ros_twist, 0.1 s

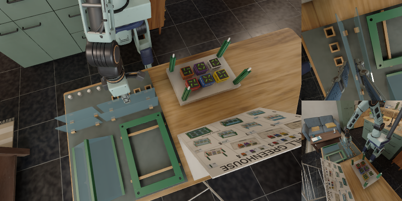R 476 -73 109, 0 0 -100, 100 0 0, 19. Base. Camera 749 -22 673, -37 7 -93, 30 95 -4

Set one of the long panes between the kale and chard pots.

twist: {linear: {x: 0.001, y: 0.002, z: -0.006}, angular: {x: 0.00, y: 0.00, z: 0.00}}
gripper: {position: 0.019}
cmd_vel: {linear: {x: 0.000, y: 0.000}, angular: {z: 0.00}}
